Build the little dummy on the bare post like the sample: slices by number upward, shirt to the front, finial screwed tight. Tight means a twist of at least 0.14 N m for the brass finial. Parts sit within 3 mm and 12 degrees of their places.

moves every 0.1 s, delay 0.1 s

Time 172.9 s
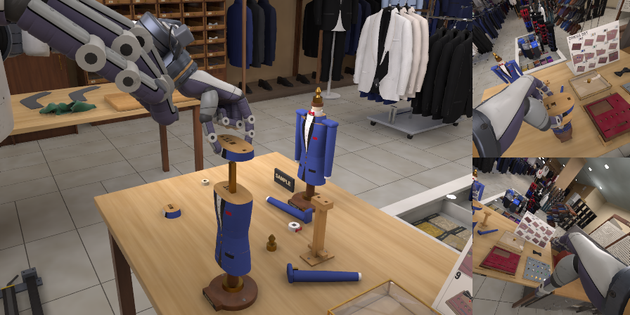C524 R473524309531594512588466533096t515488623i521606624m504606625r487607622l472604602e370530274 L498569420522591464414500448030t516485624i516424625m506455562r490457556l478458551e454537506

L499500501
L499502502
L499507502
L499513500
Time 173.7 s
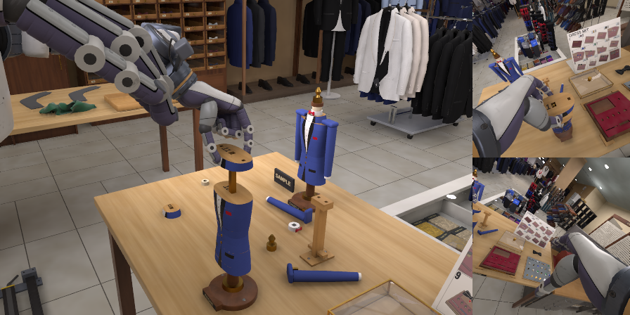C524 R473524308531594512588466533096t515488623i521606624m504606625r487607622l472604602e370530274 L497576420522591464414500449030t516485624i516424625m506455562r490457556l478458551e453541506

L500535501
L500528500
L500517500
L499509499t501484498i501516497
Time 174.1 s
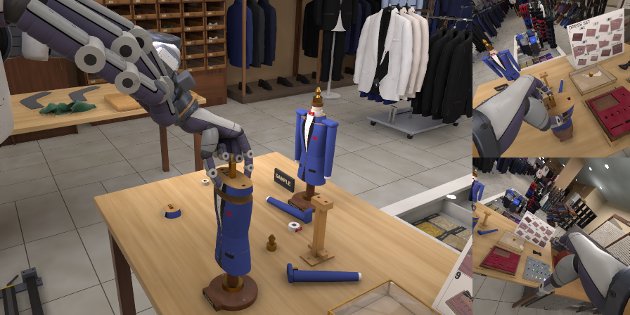C524 R473524309531594512588466533096t515488623i521606624m504606625r487607622l472604602e371530274 L497588420522591464414500448030t516485624i516424625m506455562r490457556l478458551e452547506

L500503500t500495499i500505499
Lt500501500i500499500
L500501500t500503500i500497500
Lt500505500i500495500
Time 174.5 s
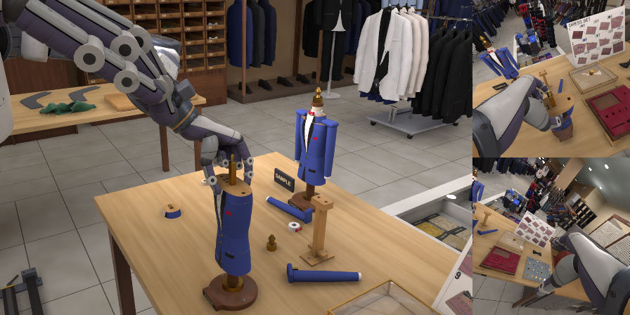C524 R473524309531594512588466533096t515488623i521606624m504606625r487607622l472604602e371530274 L497590420522591464414500448033t516486624i516422625m506455562r490457556l478458551e451547506

Lt500507500i500492500m500501505r500501502l500501504
Lt500504500i500494500m500501506r500502506l500501503
Lm500499507r500501504l501502505
L497495504m500500506l500500503
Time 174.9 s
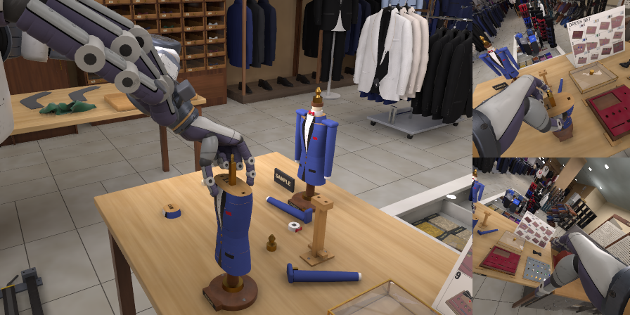C524 R473524309531594512588466533096t515488623i521606624m504606625r487607622l472604602e371530274 L497590420522591464414500448042t516492624i516415625m506456568r490459560l478460554e451547506

L493486511t499499500m500500505r500500502l500500503
L490482522502504501500t499494500i499506500m500501504r500501505l501501504
L490486534504510502500t499495500e482483538
L496500536508519504500t500496500i500505500
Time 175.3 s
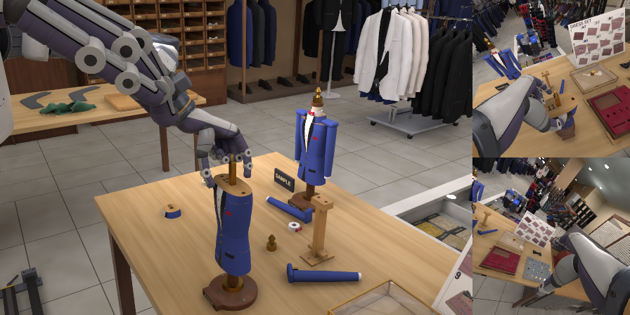C524 R473524308531594512588466533096t515488623i521606624m504606625r487607622l472604602e370530274 L495585425520591464413500451037t515489624i515418625m506456574r490460564l479461559e448544514

L506514529512527505500t500498500i500503500
L515525519515533504500t501491499i501509499m500500498r500500499l500499498
L519529511515535503500t500498500i500504500m500500499r500500501l500499500
L520530507516536501500t500501500i500497500m500500501r500500501e499494503
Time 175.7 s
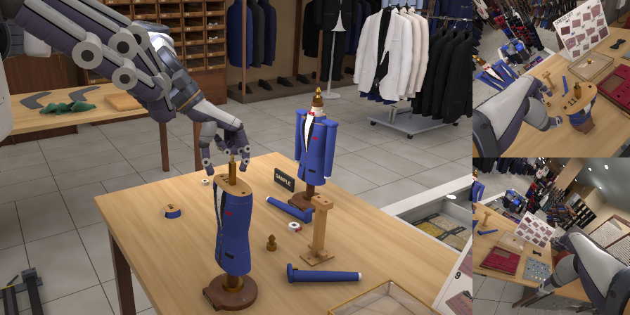C524 R473524309532594512588466533096t515488623i521606624m504606625r487607622l472604602e370530274 L496591436504597475401500485027t515483624i515425625m506457573r490460565l479461559e442540523

L519530504516535499500m500500501r500500501l500500501e504495496
L518531500516535496500e508495491
L518532496515535495500
L518532493514535493500
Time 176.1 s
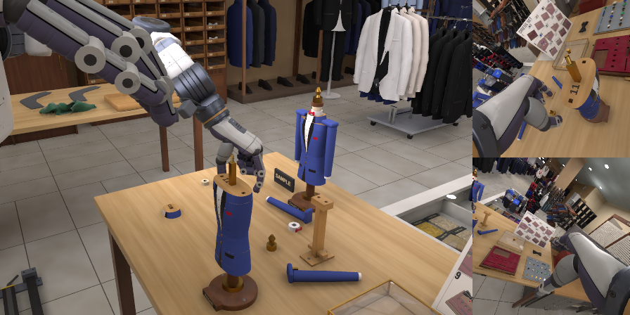C524 R473524309531594512588466533096t515488623i521606624m504606625r487607622l472604602e370530274 L503603438499600496405500531032t515486624i515421625m506457574r490460566l478461560e445538520

L518533491513535492500
L517533491513535490500
L516533492512535489500e511502481
L516533493510535487500e510501482
